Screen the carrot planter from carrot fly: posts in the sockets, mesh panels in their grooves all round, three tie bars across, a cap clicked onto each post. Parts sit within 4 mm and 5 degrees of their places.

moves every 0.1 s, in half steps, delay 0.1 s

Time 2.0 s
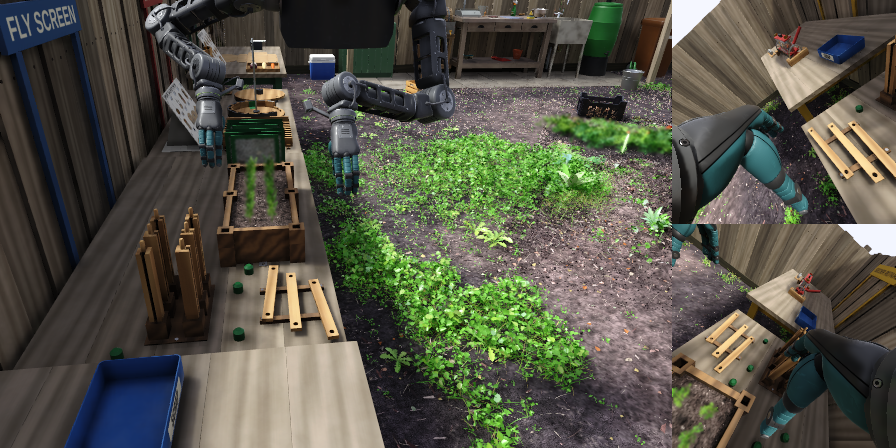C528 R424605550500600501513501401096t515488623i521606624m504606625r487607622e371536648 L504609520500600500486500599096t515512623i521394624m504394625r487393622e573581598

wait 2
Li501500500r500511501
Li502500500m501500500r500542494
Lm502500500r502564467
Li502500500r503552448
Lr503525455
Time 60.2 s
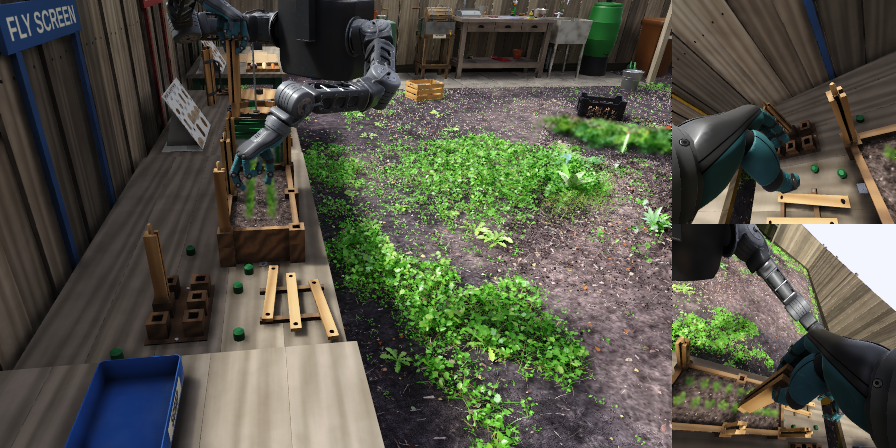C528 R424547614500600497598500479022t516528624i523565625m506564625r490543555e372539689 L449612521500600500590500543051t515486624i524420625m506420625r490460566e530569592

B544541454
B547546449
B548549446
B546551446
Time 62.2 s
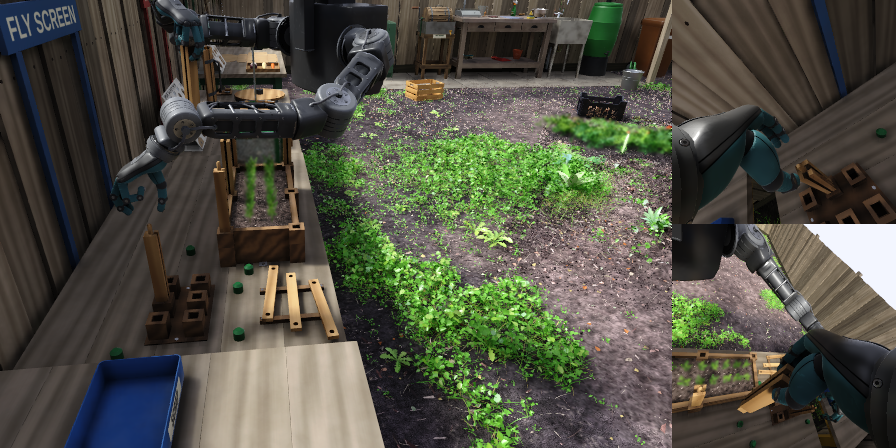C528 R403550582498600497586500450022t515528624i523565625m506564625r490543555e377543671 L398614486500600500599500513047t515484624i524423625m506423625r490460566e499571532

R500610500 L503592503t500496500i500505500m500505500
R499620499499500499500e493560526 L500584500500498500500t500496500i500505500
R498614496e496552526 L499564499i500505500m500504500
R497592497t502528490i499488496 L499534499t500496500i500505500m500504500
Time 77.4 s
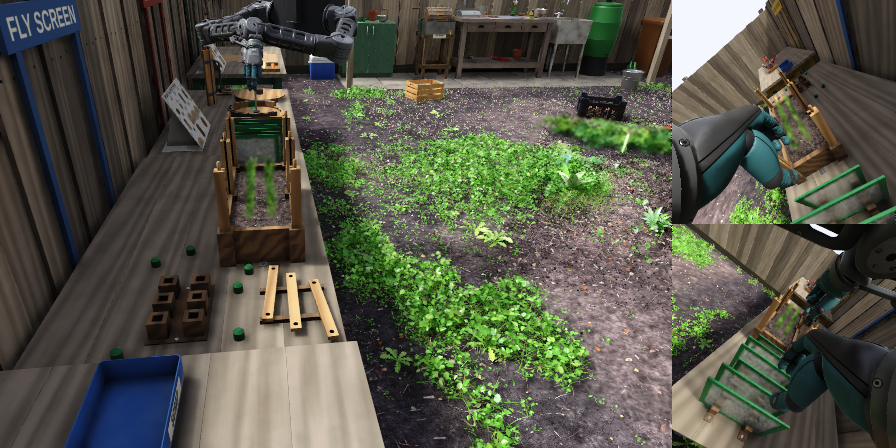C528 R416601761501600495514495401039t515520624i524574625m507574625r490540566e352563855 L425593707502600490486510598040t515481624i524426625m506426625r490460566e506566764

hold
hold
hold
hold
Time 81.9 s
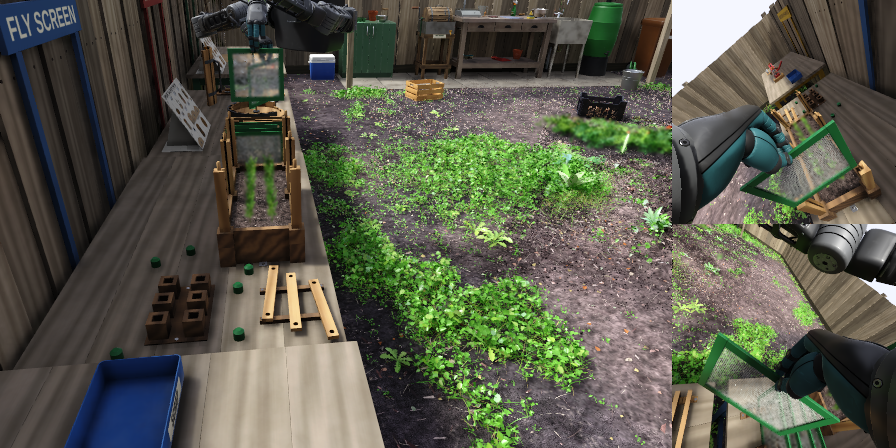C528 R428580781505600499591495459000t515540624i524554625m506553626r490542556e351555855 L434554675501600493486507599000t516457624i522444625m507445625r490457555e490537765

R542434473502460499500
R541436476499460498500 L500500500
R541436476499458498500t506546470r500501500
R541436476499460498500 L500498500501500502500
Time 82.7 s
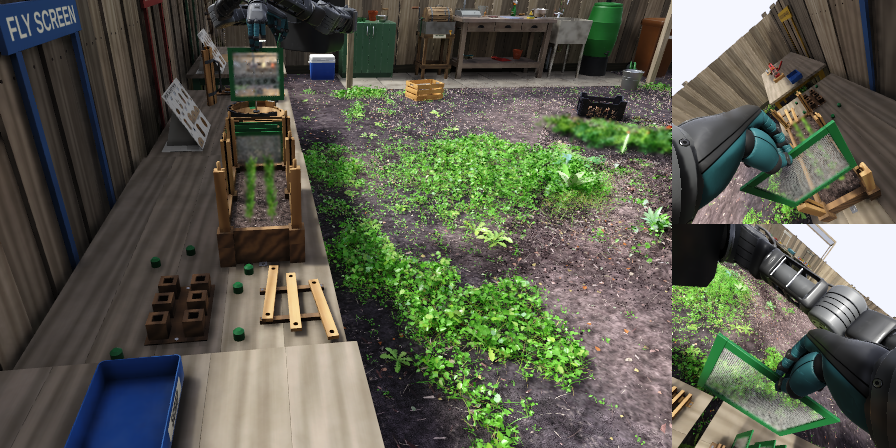C528 R444556771507600501599493511000t515540624i524554625m506553626r490543556e377540836 L434554675501600493486507599000t516457624i522444625m507445625r490457555e490537766

Re504488500 L500502500
R500500500
Lt504458471m498523485
hold
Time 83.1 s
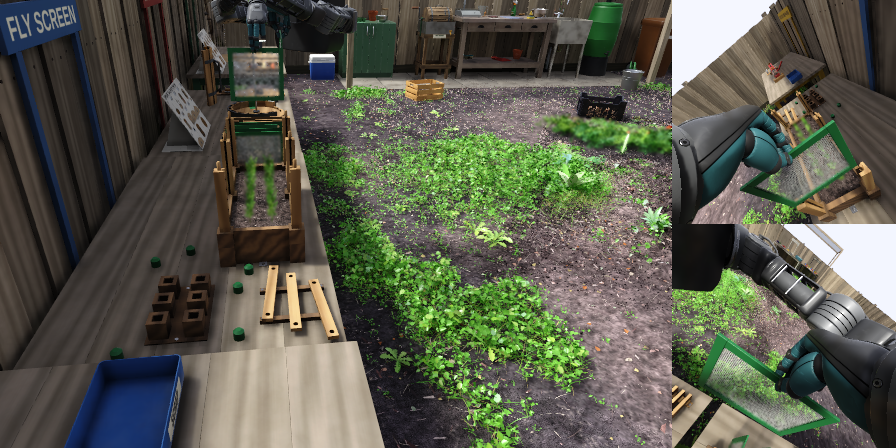C528 R445555771507600501599493514000t515540624i524554625m506553626r490543556e378538836 L434554675501600493486507599000t516457624i522444625m507445625r490457555e490538766

hold
hold
B503503500
B509508500
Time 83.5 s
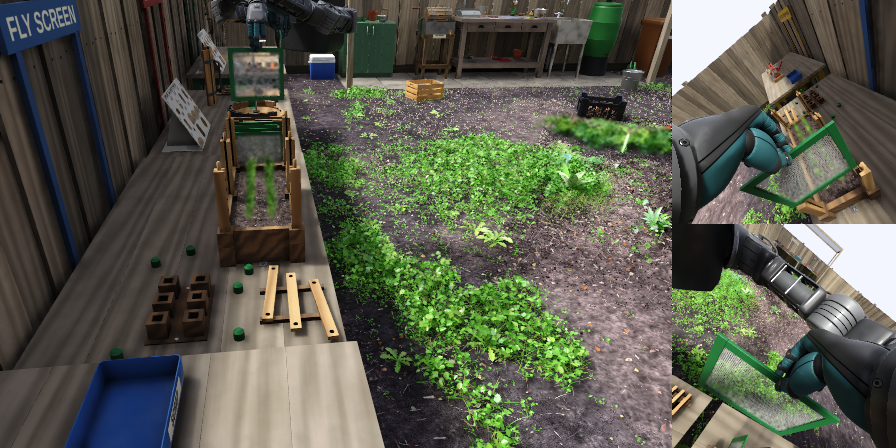C528 R445555771507600501599493513000t515540624i524554625m506553626r490543556e378538835 L434554675501600493486507599000t515457623i522444625m506445625r490457555e490538765

B517514500
B523520500
B529525500
R502498499500498500500 B535530500
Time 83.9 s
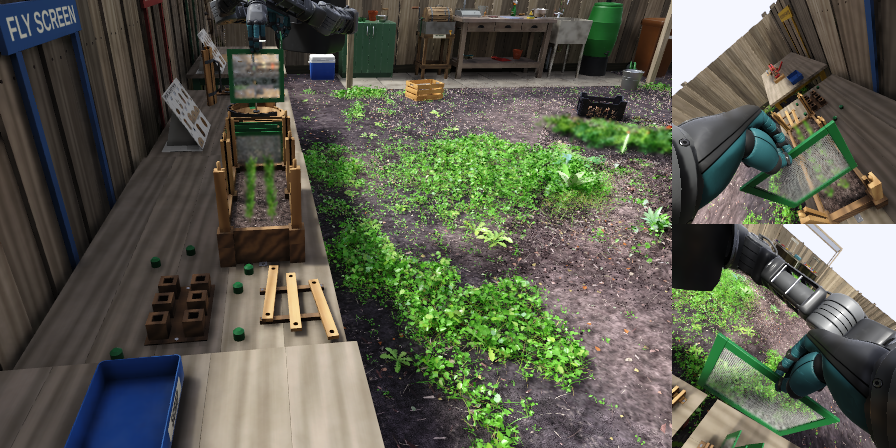C528 R446555760507600501599493513000t515540624i524554625m506553626r490543556e379538825 L436554664501600493486507599000t515457623i522444625m506445625r490457555e492538754

B541535499
B546539499
B550542499
R499500498t505545470i494476486 B553545500
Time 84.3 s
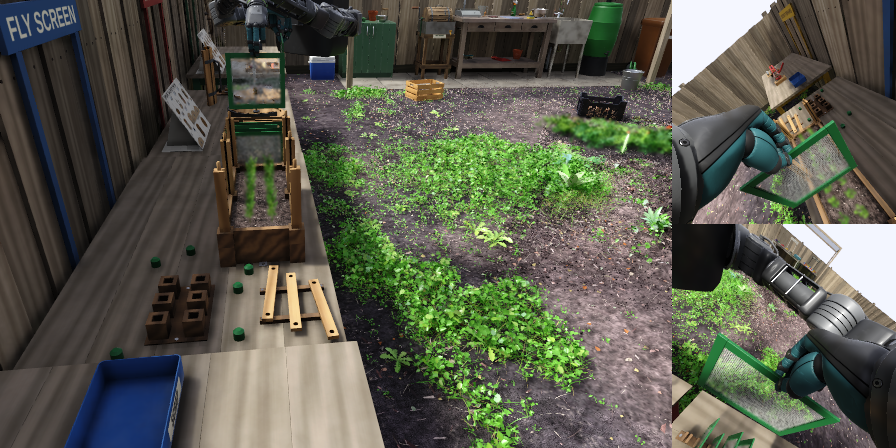C528 R449555737507600501599493514000t515540624i524554625m506553626r490543556e382538802 L438554641501600493487507599000t515457623i522444625m506445625r490457555e494538731

Lt504458472i496523488 B556548500
B558549500
B558550499
Li495521489 B558550499
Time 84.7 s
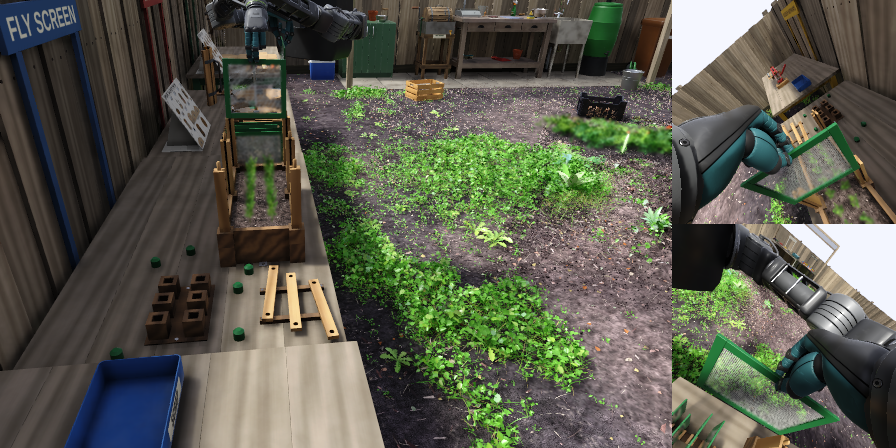C528 R453555707507600501599493514000t515540624i524553625m506553626r490543556e386538772 L442554611501600493487507599000t515458624i525445625m506444625r490457555e498538702

B558550499
B556548500
Li496523488 B554546500
B550543500
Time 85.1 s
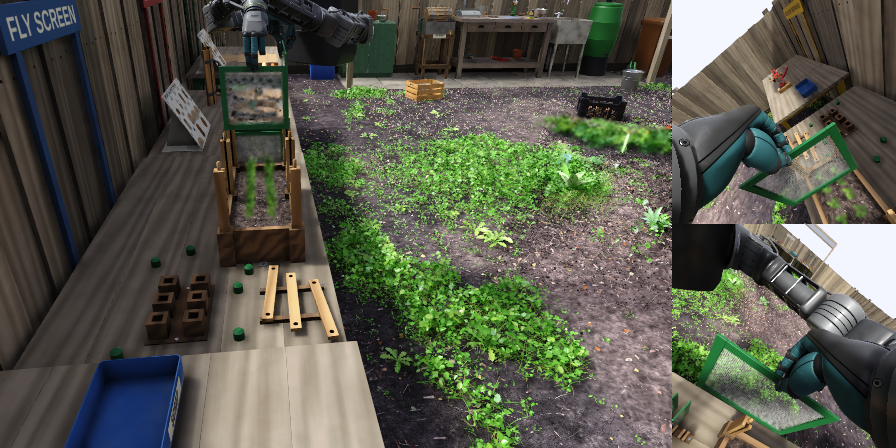C528 R457555677507600501599493514000t515540624i524553625m506553626r490543556e390538743 L446554581501600493487507599000t514457623i522444625m506444625r490457555e502538672

B546540499
Li495521489 B542536499
B537531500
B531527500
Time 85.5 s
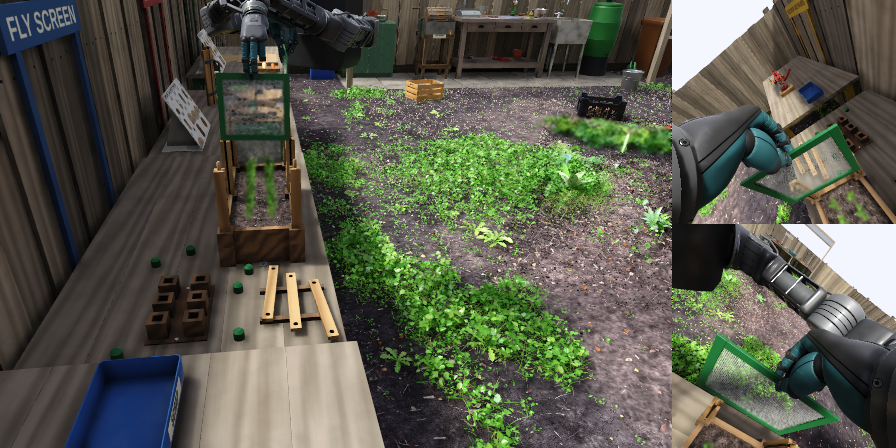C528 R460555655507600501599493514000t515540624i524553625m506553626r490543556e393538720 L448554559501600493487507599000t514457623i524445625m506444625r490457555e505538649

B524522500
B518516500
B512509500
hold
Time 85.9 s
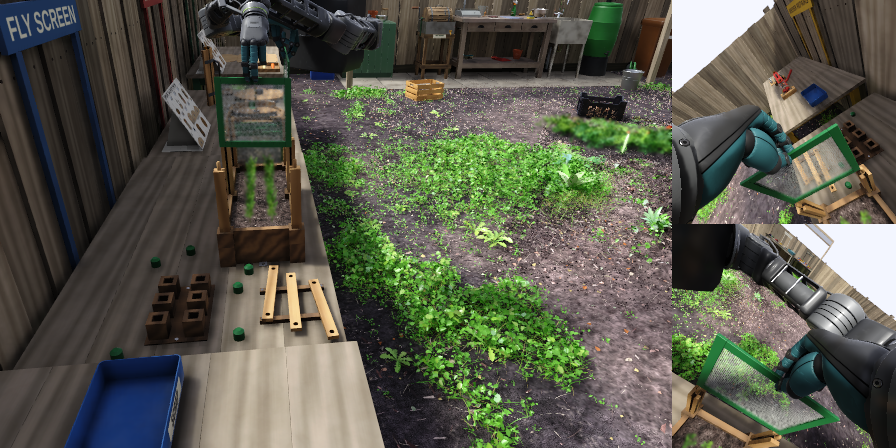C528 R461555644507600501599493514000t515540624i524553625m506553626r490543556e395538710 L450554548501600493487507599000t514457623i524445625m506444625r490457555e506538639

hold
hold
hold
hold
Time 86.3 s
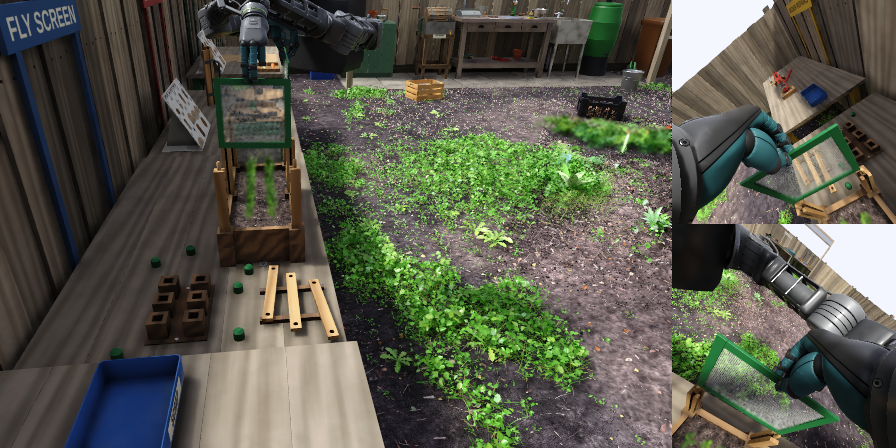C528 R461555644507600501599493514000t515540624i524553625m506553626r490543556e394538710 L450554549501600493487507599000t514457623i524445625m506444625r490457555e506538639

hold
hold
R499520503497500495500e481510508 L498516501499498498500
R497540504493500492500e464516517 L496532502496496497500
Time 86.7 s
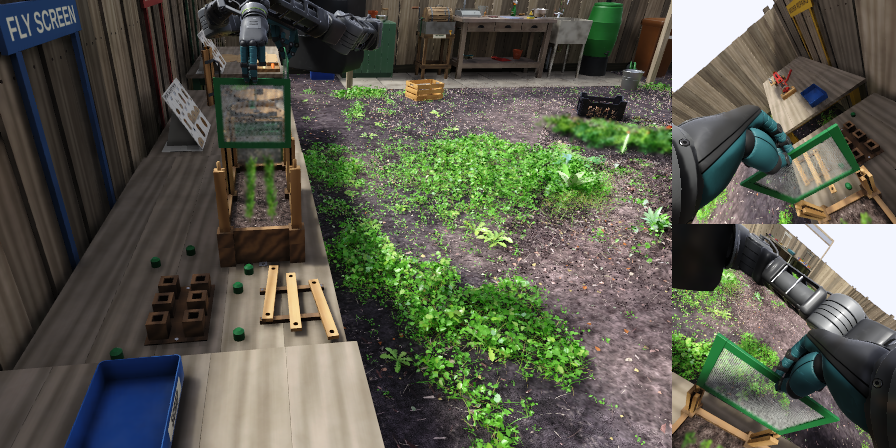C528 R461556644508600500599492514000t515540624i524553625m506553626r490543556e394538710 L450555548501600493487507599000t514457623i524445625m506444625r490457555e506538639

R496554505493502492500e463524516 L497546504496496497500
R499550503 L500544504498496496500
R500548500498500496500 L503542501
R500542500 L500540500
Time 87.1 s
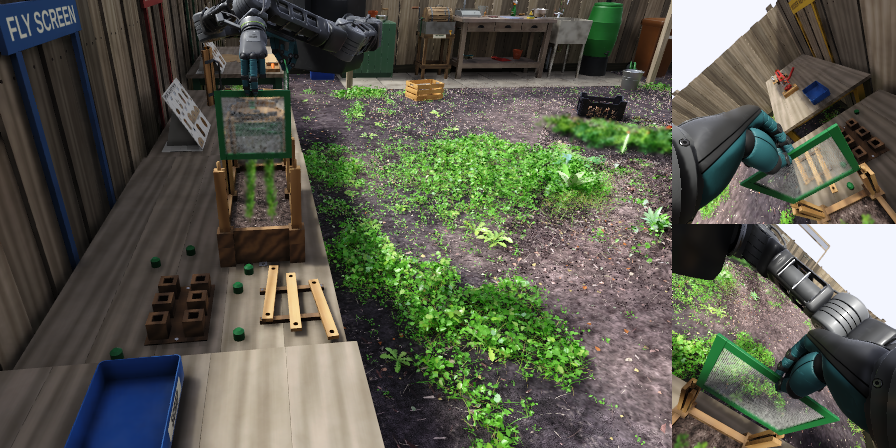C528 R461566645511599497598489513000t515540624i524553625m506553626r490543556e388544712 L450563549503600491484509598000t514457623i524445625m506444625r490457555e508544638

R500532500 L500534500
R500524500 L498528501
L499520498
R500506500 L499518498
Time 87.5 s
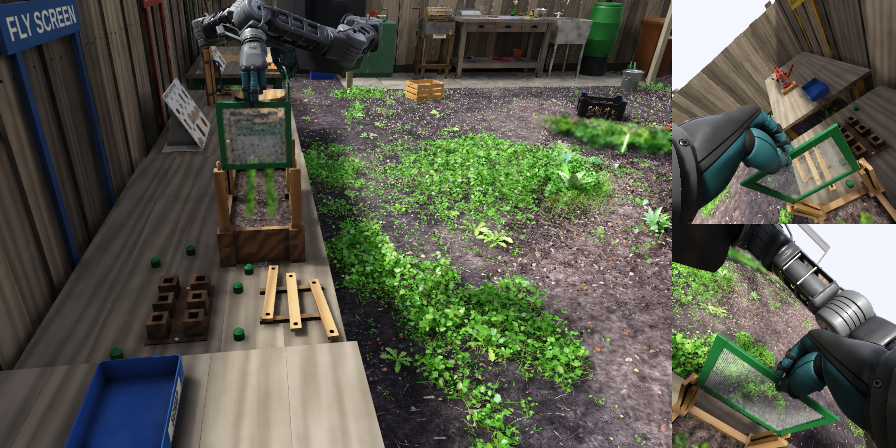C528 R461572645512599497598489513000t515540624i524553625m506553626r490543556e387547713 L450569549503600491484509598000t514457623i524445625m506444625r490457555e510547637

L502512499
Lt506458472i494522489m498525484
hold
hold
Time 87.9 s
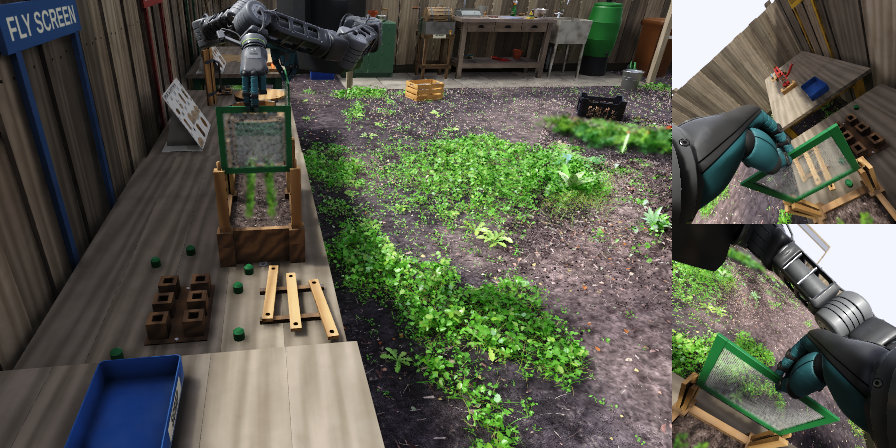C528 R461572645512599497598489513000t515540624i524553625m506553626r490543556e387547713 L450571549503600491484509598000t515458624i525445625m507444625r490457555e510548637

R500524500 L498524501
R500552500 L498552501
R501580502e492536507 L501582502
R501592502e494538506 L501592502
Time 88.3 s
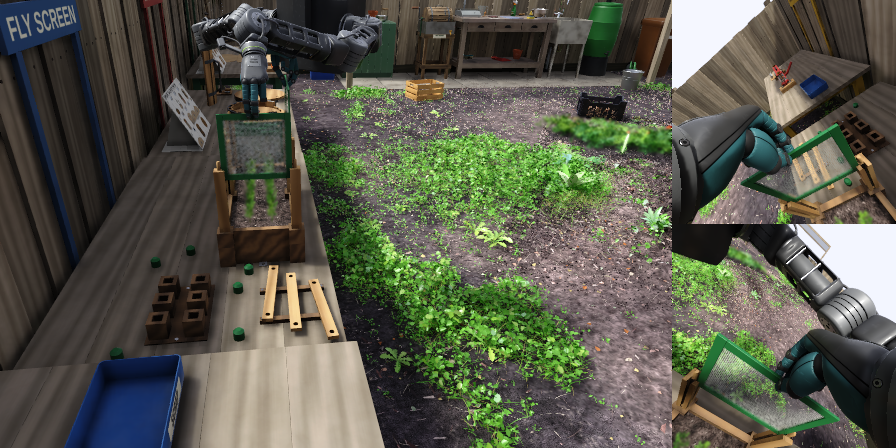C528 R461581645512599497598489513000t515540624i524553625m506553626r490543556e387552713 L450580549503600491484509598000t515458624i525445625m507444625r490457555e511553637

R500598500e495542507 L500602500
R500600500 L498602501
R501596502 L500598500
R501592502 L500592500
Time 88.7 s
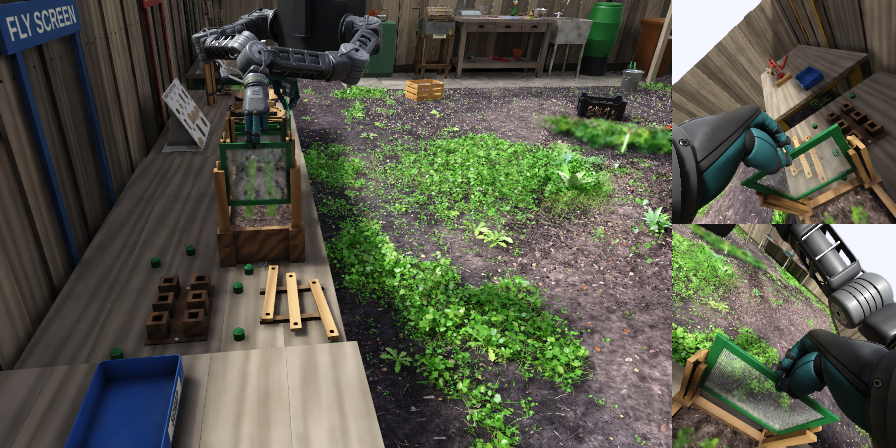C528 R461601645512599497598489513000t515540624i524553625m506553626r490543556e386561715 L450600549504600491484509598000t515458624i525445625m507444625r490457555e513562638

R502574499 L500576500
R502554499 L498556501e500516504
R501536497t505545471i494475485 L497536499
R499526498 L499526498
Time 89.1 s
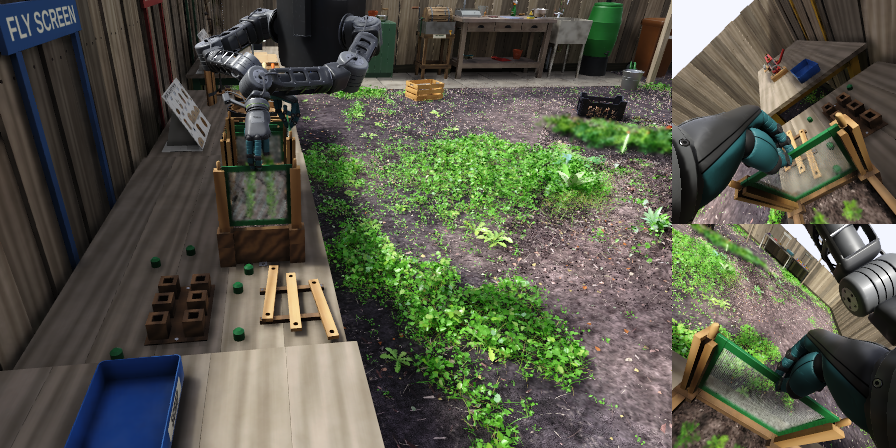C528 R461613645511599497598489513000t515540624i524553625m506553626r490543556e388567715 L450612549503600491484509598000t515458624i525445625m507444625r490457555e513566639

R500514500 L500516500
hold
L501506502500500500500
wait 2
Rt502525489i497487494m499486492 Lt502477489i497511495m499514493
